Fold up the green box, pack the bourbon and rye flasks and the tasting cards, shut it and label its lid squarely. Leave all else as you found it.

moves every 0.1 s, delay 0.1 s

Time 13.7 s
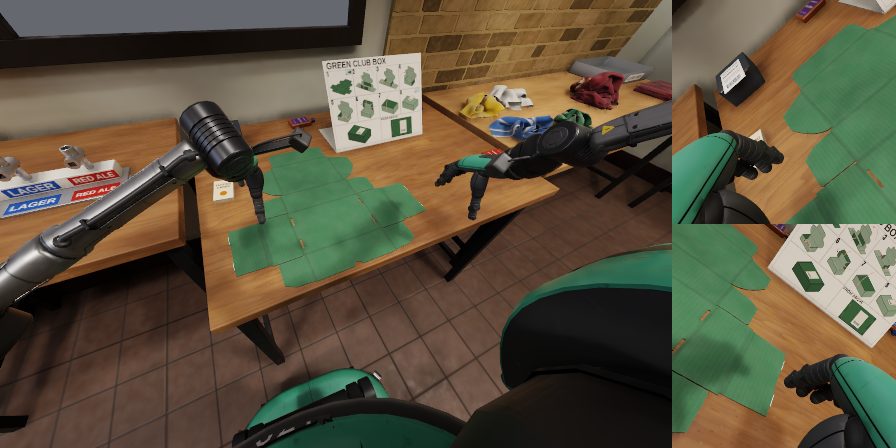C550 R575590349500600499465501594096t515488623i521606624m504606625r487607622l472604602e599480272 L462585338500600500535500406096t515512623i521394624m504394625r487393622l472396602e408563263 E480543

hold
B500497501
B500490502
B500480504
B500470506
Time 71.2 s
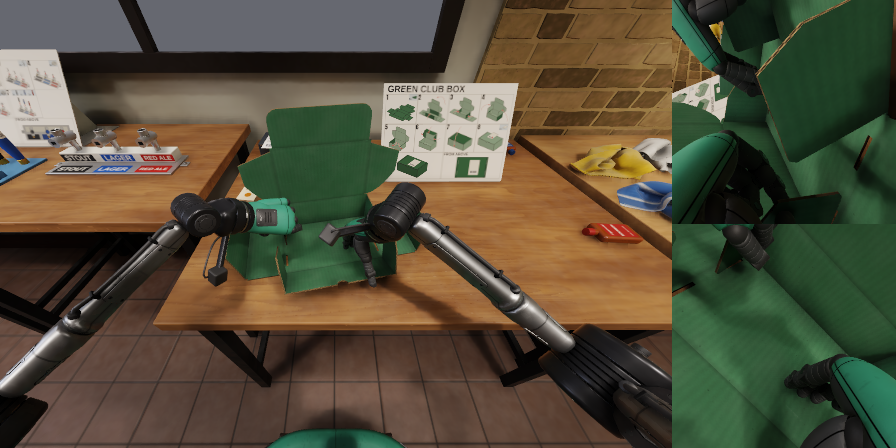C544 R513604329505599488465513593096t514477619i521606624m504605624r487607622l473602604e585584271 L468598349494576565400500491000t517464606i519450608m506455563r490457556l478458551e399583254 E500532

R499508504493500498500t501514505i500495501m500492501r500494500l500494503 L502507500
R498506507486500496500t501511505i500489501m500486501r500489500l500490505 L501503503496501500500
R497504509483500494500i500487501r500488500l500490504 L499499506495501500500
R497504508483500494500i500488500m500485502r500489500l500496502 L498495508496500500500
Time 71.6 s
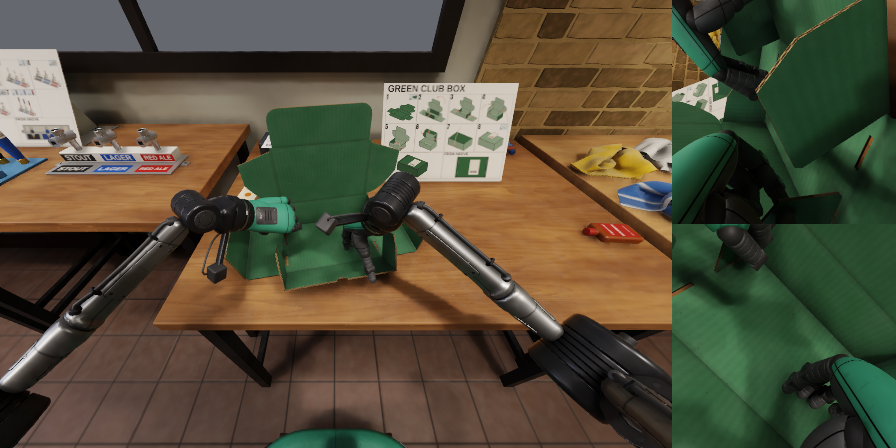C544 R512602331509597476466526590096t514475617i521597625m504598624r487596622l473592608e580582276 L468597349495578562400500491000t519464606i519450608m506455563r490457556l478458551e400582256 E500532

R498505506485500494500t501519508i500498501m500499501r500497500l500503499 L497493510496500499500
R499506505487500495500t500520507 L498493511496500499500
R499507504488499495500t500521507i501498501m500502500r500501500l500502499 L497493512496500499500
R499507503488499495500t500511503i501497500m500498500r500497500l500497501e488489512 L497494512495500499500
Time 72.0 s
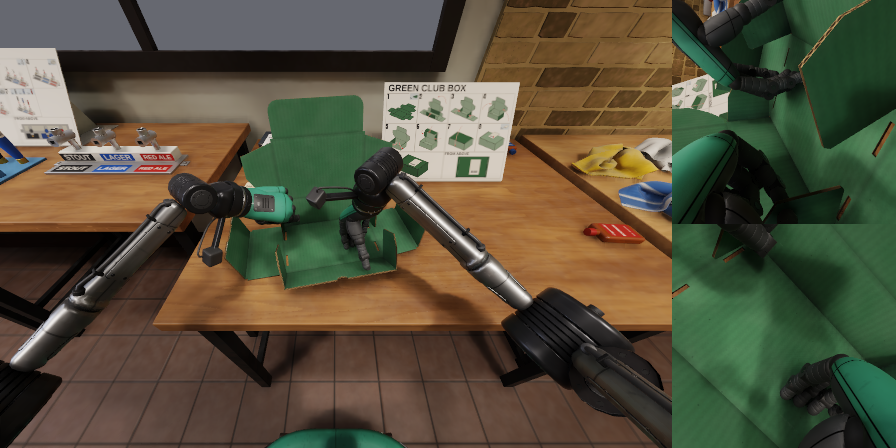C545 R511601333514591462468541585082t515495625i520591626m504594625r487593622l473594607e573578282 L467594353495582558400501491000t520464606i519450607m506455563r490457556l478458551e402580260 E500532

R499508503488500495500t500509502i501497500m500498500r500495500l500496502e490488512 L497495512495500499500
Rt500508501i501497500m500498500e494493507 L498497508
Rt500507500i500497500m500499500
R502508496t500506500i500497500m500498500
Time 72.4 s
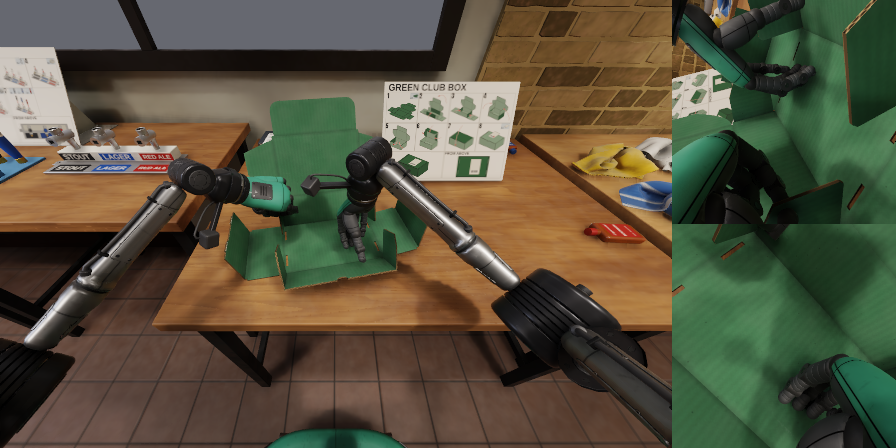C545 R511601334517587454469549582068t515505627i520587626m504589625r487588622l473589609e571574285 L466592355496584554400501491000t520463606i519450608m506455563r490457556l478458551e403579263 E500532

Rt500507499i500496500m500497500
Rt500507499i500495500m500497500
Rt500508499i500495500m500496500
Rt500492498i501507500m500502501
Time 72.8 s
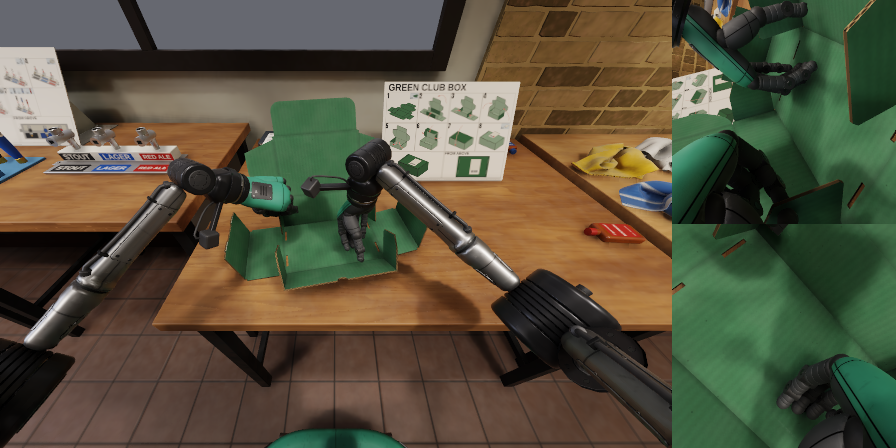C545 R511602334517587454469549581052t515515626i520579625m504584624r487588622l473589609e571574284 L466592355496584554400501491000t520463606i519450607m506455563r490457556l478458551e403579263 E500532

Rt500492499i501509500m500504501
R500500500500500500500i501511500m500505501 L500500500
Ri501512500m500505502
Ri500512499m500505501
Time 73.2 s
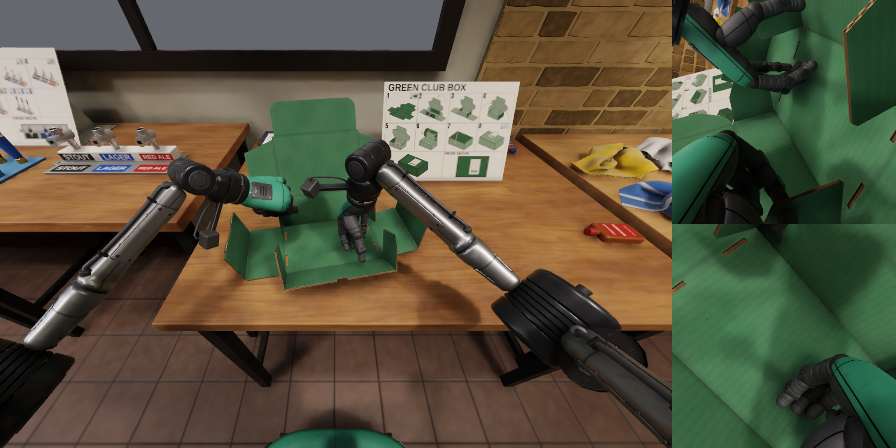C545 R511601334517587454469549582062t515507625i521583626m504586625r487588622l473589609e571574285 L466592355496584554400501491000t520463606i519450608m506455563r490457556l478458551e403579263 E500532

Ri500511499
Ri500511499
R500503501498500499500i500511499m500505500 L500499503499500500500
R499506503492500497500i500511499e494490508 L497495511496500499500
R499509505488499496500i500512499e490484512 L495493518493501499500
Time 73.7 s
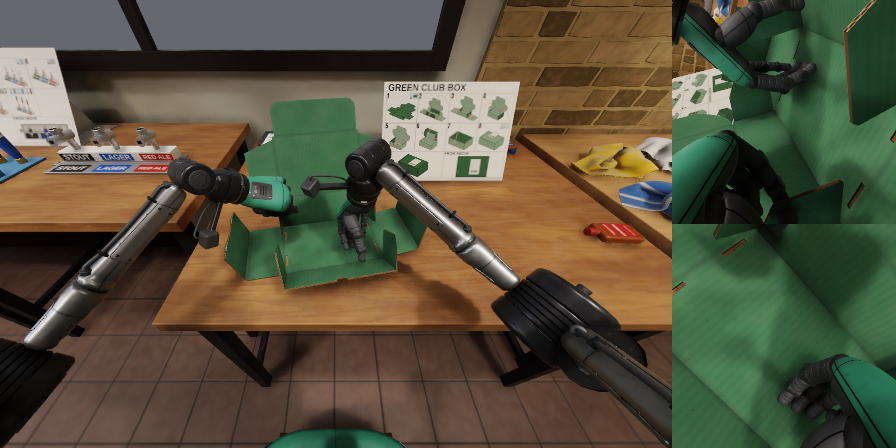C545 R511601334518586453470551581064t515507625i521585625m504587625r487588622l473589609e570572286 L466592356496585553400501491000t520463606i519450608m506455563r490457556l478458551e404578266 E500532

R499509505490499496500e491486510 L495495519494501499500
R500509503493500497500i500515499m500507501e494492506 L497496514496500499500
Ri500517499m500509501e498498502 L498497507
Ri500519499m500511502
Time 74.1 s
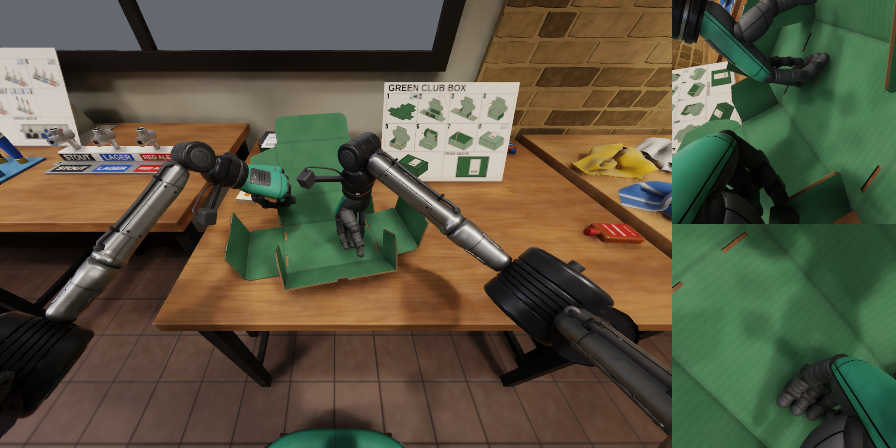C545 R510601336522580444471560574060t515507625i521581625m504583624r487587622l473589609e567567290 L464590362498589546400502491000t521463607i519450608m506455563r490457556l478458551e407575271 E500532

Ri500520499m500512502r500502500 L500498501500500500500
Ri500521499
Ri500522498m500513501
Ri500523497m500513501
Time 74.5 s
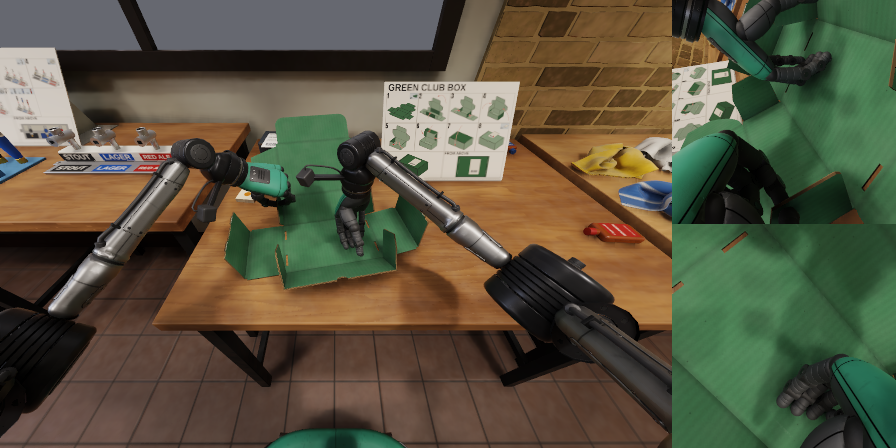C545 R510600336521580444471560575061t515507625i521582626m504584625r487588622l473589609e567567290 L464590362498589546400502491000t521463607i519450608m506455563r490457556l478458551e407575271 E500532

Ri500524497m500514501 L500499501t499489493i502510493
Ri500525497m500515501 L500501502t500497499i501503499
Ri500525496 L499502504499499500500t500501500i500499500
Ri501526495m501515500 L498503507498496500500t500502500
Ri501526495m501515500 L497504511497494501500t500502499i499498500
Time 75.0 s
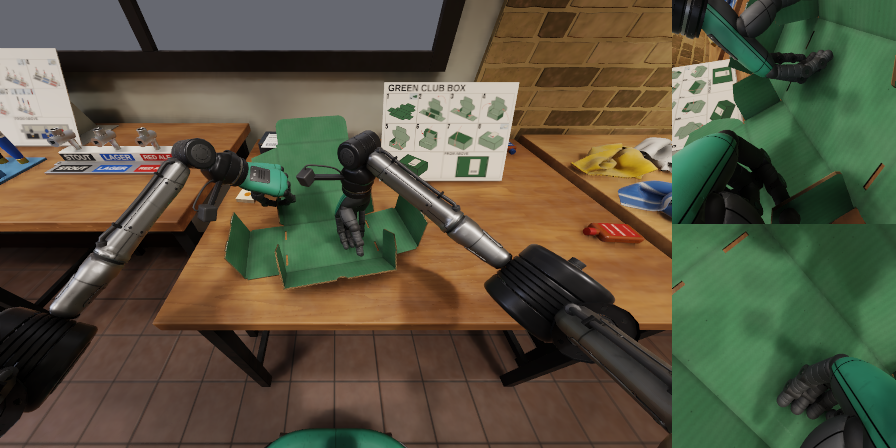C544 R510600336521580444471560575063t515507625i521584625m504585625r487588622l473589609e567567290 L463590364497589545401502489000t521465607i519448609m506455563r490457556l478458551e408575272 E500532

Ri501526496m501515500 L497505513497494501500t500502499i499498500
Ri500526496m500515500 L497505513497494501500t500506501i499491500m500501503r500501502l500501501
Ri500527495m500516500 L497505512496494501500t498509501i499487499m500501505r500504504l500501503
L497504511497494500500t497507501m500501504r500501505l500501503
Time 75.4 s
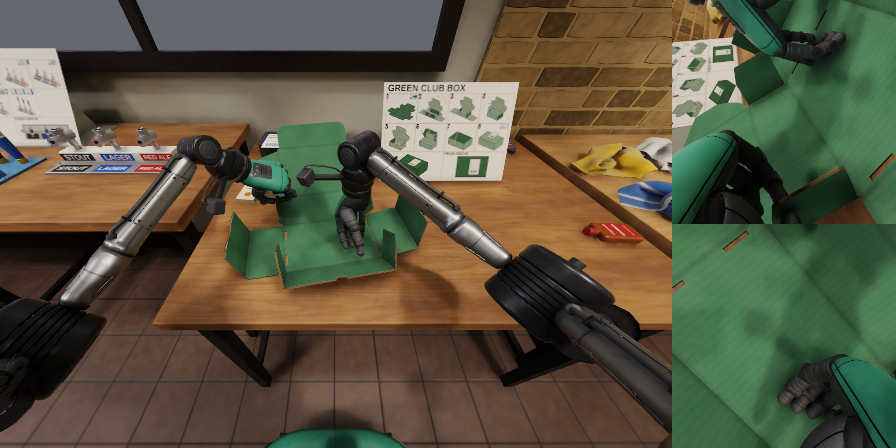C544 R510600336521580444471560575064t515507625i521585625m504586625r487588622l473589609e567567290 L462592368492591540402500480008t521471607i518440608m506456566r490458558l478459552e410574275 E500532

Ri500527495 Lt497501499m500500506r500501503l501501506
Ri500528495m500516500 L499502504m500500506r500499504
Lm500500505l501501504
Lm500500503r500500503
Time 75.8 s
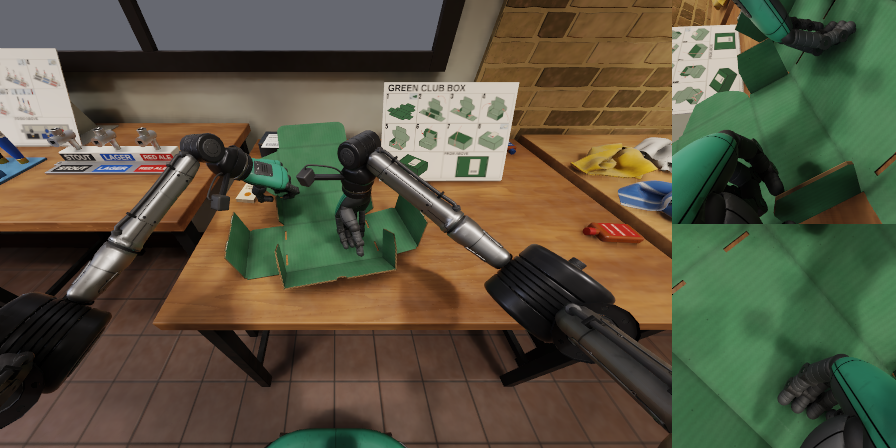C544 R510600336521580444471560575064t515507625i521585625m504587625r487588622l473589609e567567290 L461592369491591539403501477011t518472606i518434608m506457573r490459563l479460558e411574276 E500532

Ri501528494
Ri501529494 Lr500500502
L499502504r500500502
Rm500516500 L498503505r500501501
L499504505r500501501
hold
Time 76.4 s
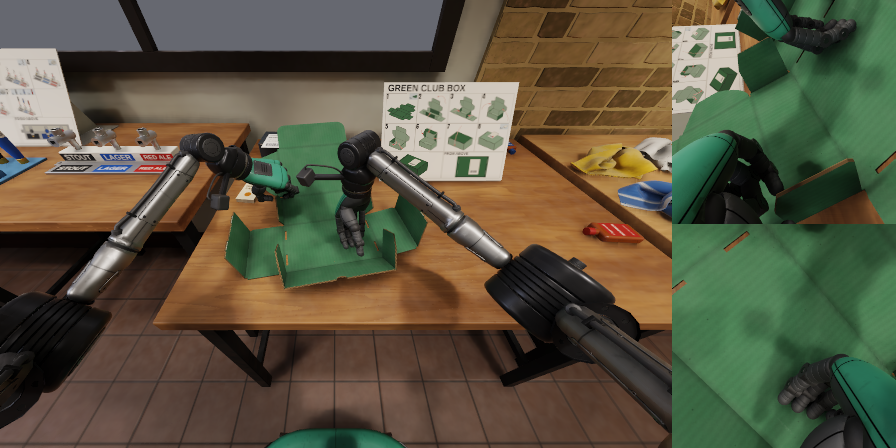C544 R510600336521580444471560575064t515507625i521585625m504587625r487588622l473589609e567567290 L461592370491591539403501477011t518472606i518434608m506457574r490460566l479461559e411573276 E500532

L500502503
hold
Ri501530494 Lt500499500i500501500
L500502501500500501500t500495500i500505500
L500503498501500501500
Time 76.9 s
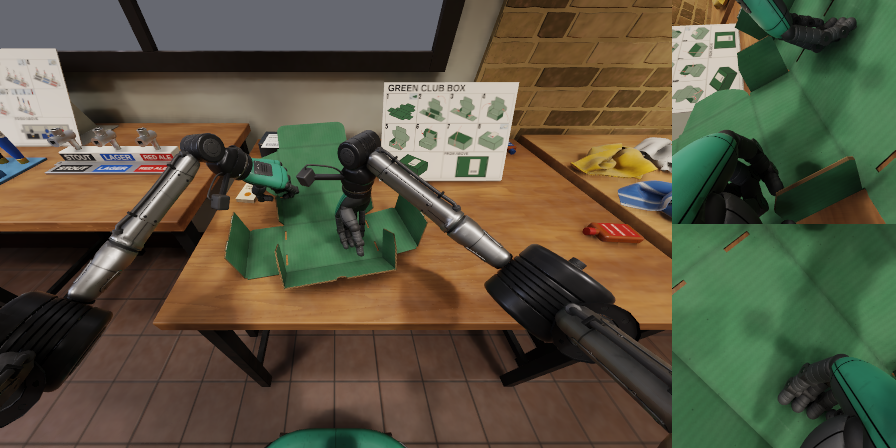C544 R510600336521580444471560575065t515507625i521586626m504588625r487588622l473589609e567567290 L461592370491591540403500477009t518470606i518436608m506457574r490460566l479461559e411573276 E500532

Ri501530493 L500503498i501505500
L500502500501500500500i501505500
Ri501531493m500515501 Lt500499500i501505500
Lt500498500i500505500
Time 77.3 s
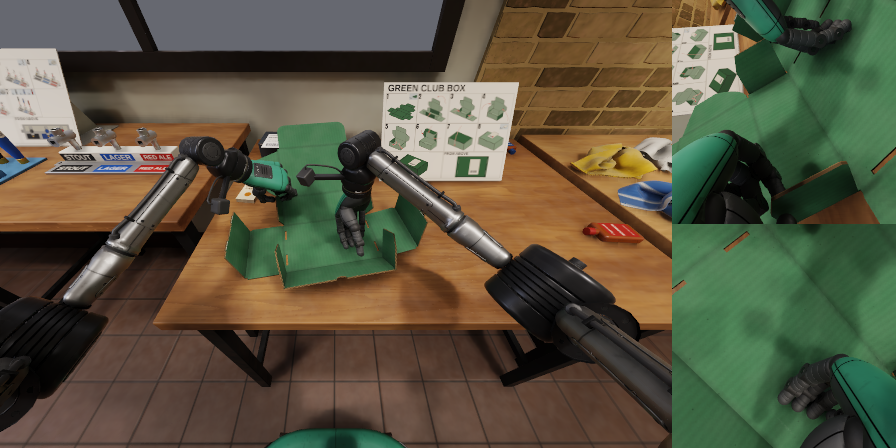C544 R510600336521580444471560575065t515507625i521586626m504588625r487588622l473589609e567567290 L461592369490590542403500477002t518466606i519442608m506457574r490460566l479461559e410574275 E500532

Lt500497500i500505500
Ri501530492m500514500 Lt500497500i500505500
Rm500512500 Lt500497500
Lt500501499i500501499
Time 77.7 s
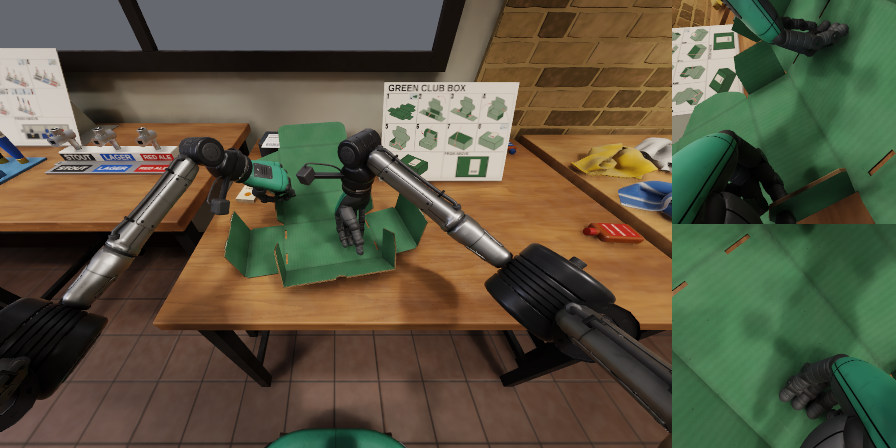C544 R510600337521581445471559575068t515507625i521590625m504591626r487588622l473589609e567567290 L461592369490590542403500477000t518464607i519447609m506457574r490460566l479461559e410574275 E500532

Rm500510500 Lt501493496i502507495m500500498r500500498l500500499
Ri502525494 Lt502486491i503514490m500500497r500500497l500500497
Rm500509500 L501501496502500501500t502482489i503517488m500500497r500500497
Ri502524495m500508500 L503501487506500502500m500500497r500500497l501499497
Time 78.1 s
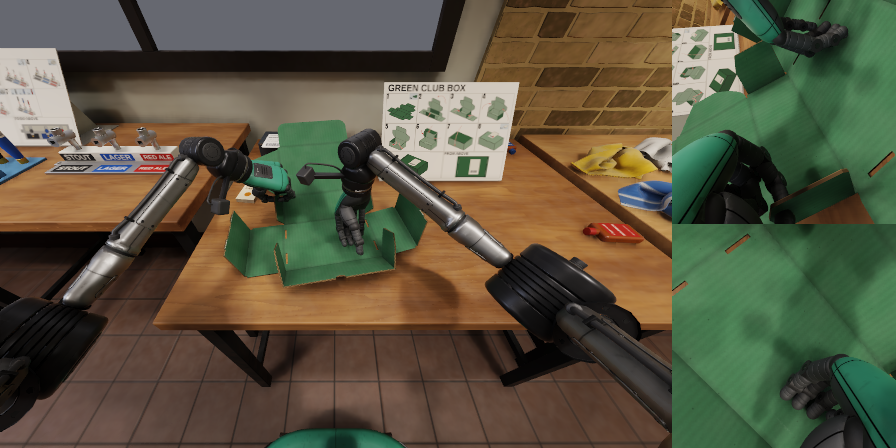C545 R510600337521581445471559575069t515507625i521590625m505590626r487588622l473589609e567567290 L462592368490590543403500477000t518462605i520448607m507456571r490460563l479461557e409575274 E500532

L503502481508500502500i503517488m500500497r500500497
Ri501523495m499507500 L503505479509500502500m500500497r500500497l501499498
L503508479509499502500t502483489m500500497r500500497l500500498
Ri501522496m499506500 L503511479508499502500m500500497l500500498
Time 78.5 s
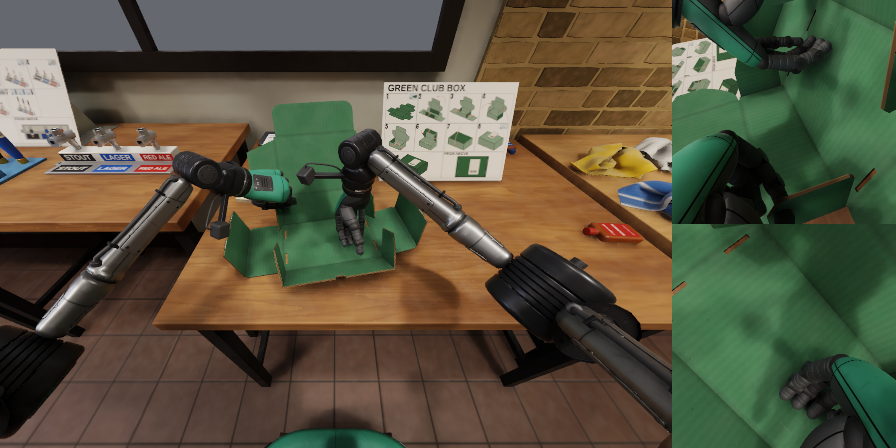C544 R510600337520581445471559576069t515507625i521590625m504590626r487588622l473589609e567567290 L464592359488583555403501477000t518462606i519448608m507456567r490460560l479460554e403579264 E500532

Rm499505500 L502513483507500502500m500500497r500499497l500500498
Ri501521496 L502514487506500502500
Rm499504500 L501511492504500502500m500499498l500499499
Rm500503500 Lm500499498r499499499l500499499
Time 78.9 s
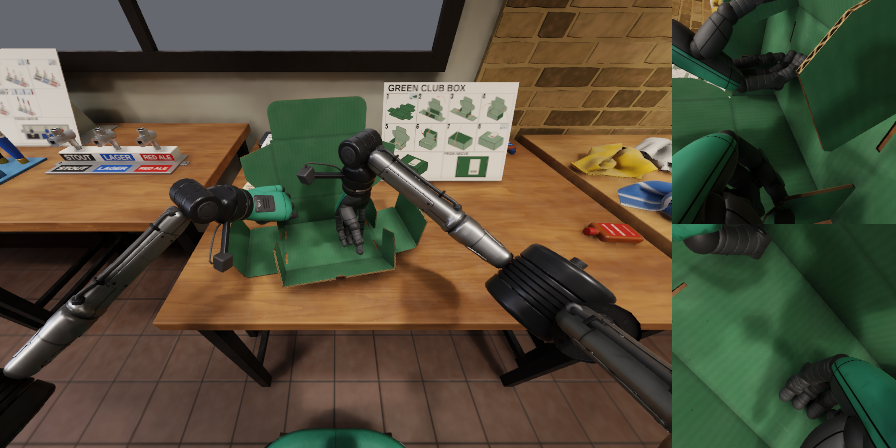C544 R510600337520581445471558576068t515507625i521589626m504591626r487588622l473589609e567567290 L465595353486576563403501477000t518462606i519448608m507456564r491459557l479459552e400581257 E500532

Ri502521496m500502500
Ri502520496
Rm500501500 Lr500499499l500499499
L498506502
Rm500501500 L498507502
Ri501520496m499500500
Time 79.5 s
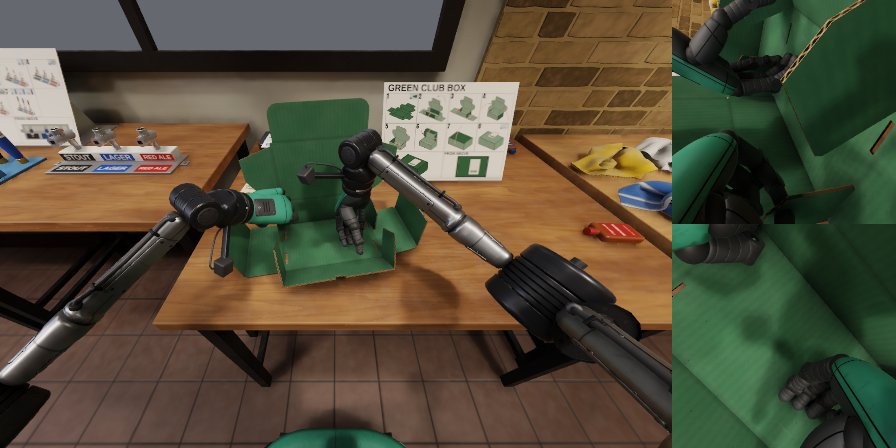C544 R510600337520581445471558576068t515507625i521589625m504590625r487588622l473589609e567567290 L465595353486576564403500478000t518462606i519448607m507455563r490458556l478458551e399581256 E500532

L499507502
R502513497i501519497m500499501
L498507502
Rm500499500
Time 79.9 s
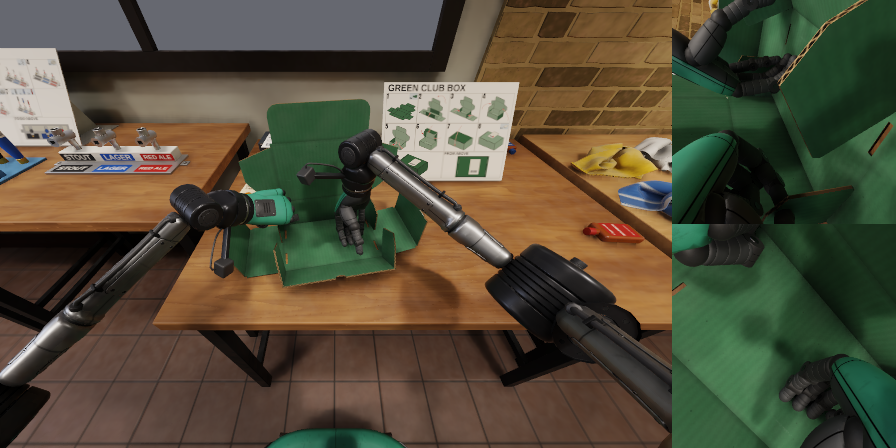C544 R510600337520581445471558576067t515507625i521589625m504589626r487588622l473589609e567567290 L465595352486576563403501478000t518462606i519448607m507455563r490458556l478458551e399582256 E500532

Ri501518497m500499500 L498507503
hold
Rm500499500
hold
Ri501517498 L498507503
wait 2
L498508503
Ri501516498
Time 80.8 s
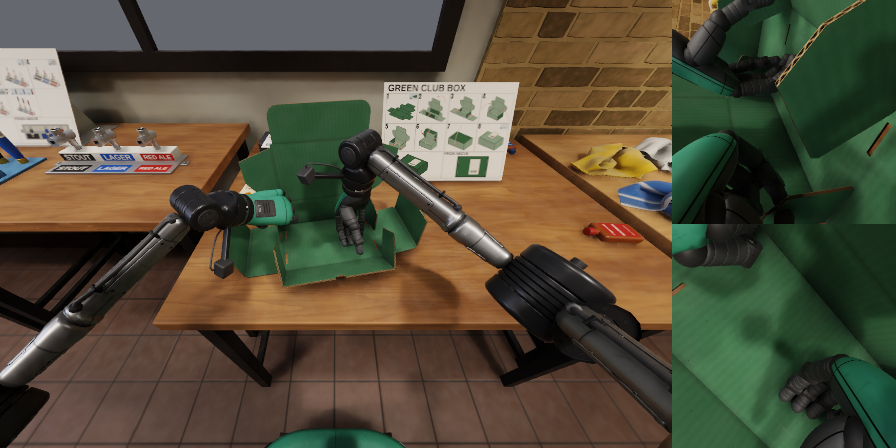C544 R510600337520581445471558576066t515507625i521589625m504587626r487588622l473589609e567567290 L465595352486576564403501478000t518462605i519448607m507455563r490458556l478458551e399582256 E500532

hold
Rt500498500i501517498m500501500r500501500l500502499
R503508495498500498500t500493500i501523496m500507500r500506500l499507497
R504501492501499500500t500487500i501529494m500512500r500511500l499510496e514498498
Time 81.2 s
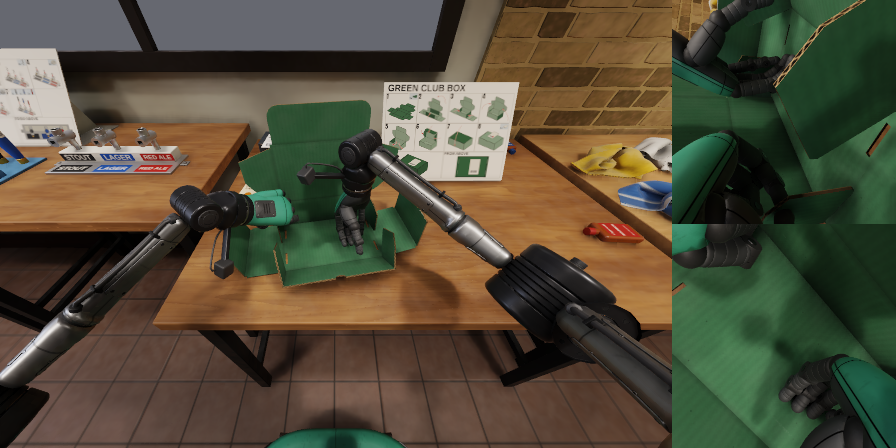C544 R510600337520581445471558576067t515506625i521589625m504588626r487589622l473588609e567567290 L465596352486576564403501478000t518462605i519448607m507455563r490458556l478458551e399582256 E500532

R505495491504499501500t500487500i501526494m500513500r500512500l500510496e522493498
R504491493506500502500i501521494r500508500l500507497e524490498
R503490493508500503500l499506497e522493496
R502491491510500504500i499491504l499504498
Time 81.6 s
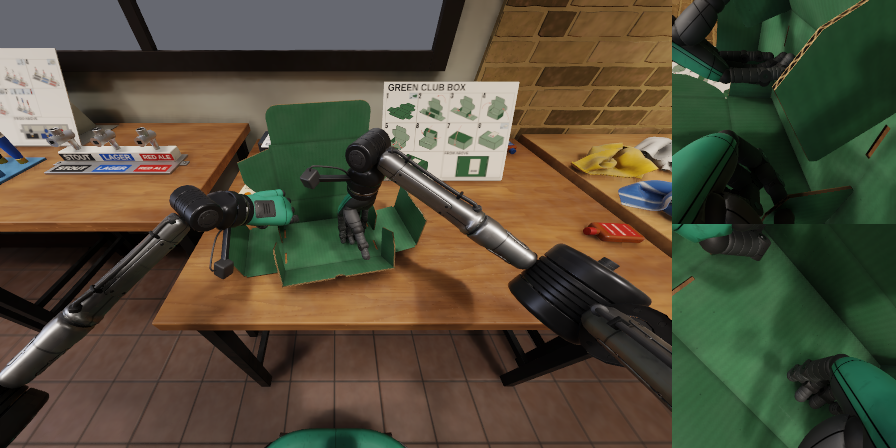C545 R512596333518587453469550581096t515492624i522615620m504602626r487602622l473598606e578564288 L465596352486576563403501478000t518462605i519448607m507455563r490458556l478458551e399581255 E500532

R503495490511500504500i499488505
R503498491511500504500i499489504
R503499492511500504500
R503500491511500505500
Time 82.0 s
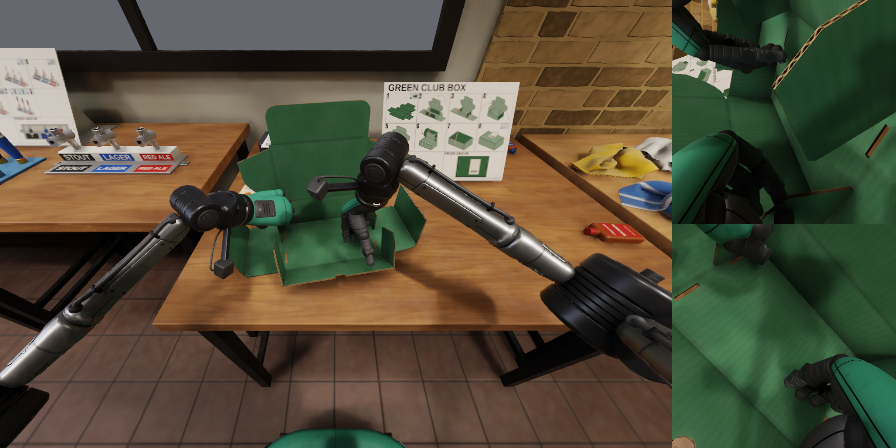C545 R513594329512594469466533588096t515492624i521603625m504602626r487603622l472600604e587567283 L465596352486576563403500478000t518462605i519448607m507455563r490458556l478458551e399582255 E500532

R503501492511500505500
R503503492511500504500
R502508494511500504500
R501514496511500504500e513512481
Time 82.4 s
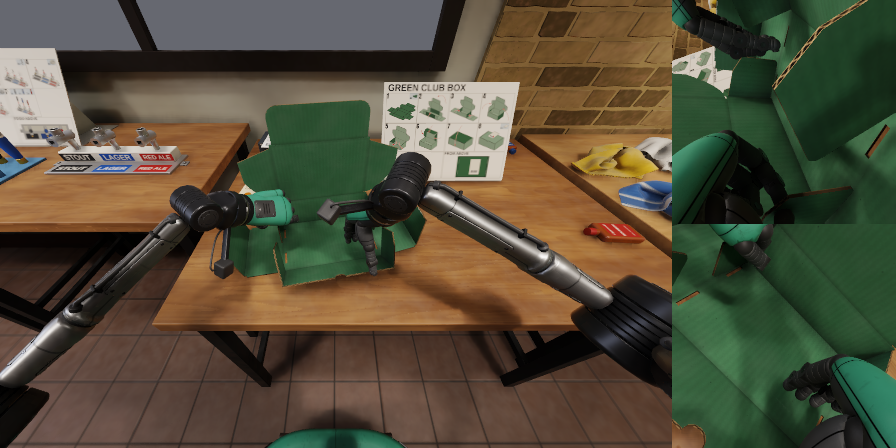C545 R514595326505599486464515592096t515491624i521602625m504602626r487603622l472600604e595570276 L465596352486576563403500478000t518462605i519448607m507455563r490458556l478458551e399582255 E500532

R500517498510500504500
R500519499509500504500
R500516503504500502500
R499509508498500499500
